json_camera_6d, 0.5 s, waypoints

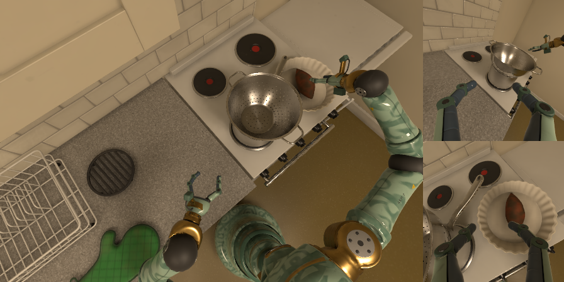R 351 -204 647, -24 -37 90, 96 -21 18, 40, tips 0 -27 97, 0 23 97. L -10 89 495, 29 -75 59, 94 13 -31, 44, tips 0 29 97, 0 -26 97. Camera 761, -2 -31 -95
{"right": {"position": [0.351, -0.204, 0.647], "rotation": [-0.125, -0.906, -0.404, 0.962, -0.210, 0.175], "gripper": 0.040, "thumb": [0.000, -0.027, 0.097], "index": [0.000, 0.023, 0.097]}, "left": {"position": [-0.010, 0.089, 0.495], "rotation": [-0.161, -0.646, -0.746, 0.942, 0.125, -0.311], "gripper": 0.044, "thumb": [0.000, 0.029, 0.097], "index": [0.000, -0.026, 0.097]}}

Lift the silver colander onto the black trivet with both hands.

{"right": {"position": [0.317, -0.150, 0.602], "rotation": [0.106, -0.798, -0.593, 0.882, -0.200, 0.427], "gripper": 0.034, "thumb": [0.000, -0.023, 0.096], "index": [0.000, 0.023, 0.096]}, "left": {"position": [0.044, -0.023, 0.548], "rotation": [-0.308, -0.744, -0.593, 0.947, -0.298, -0.119], "gripper": 0.009, "thumb": [0.000, 0.009, 0.092], "index": [0.000, -0.003, 0.091]}}
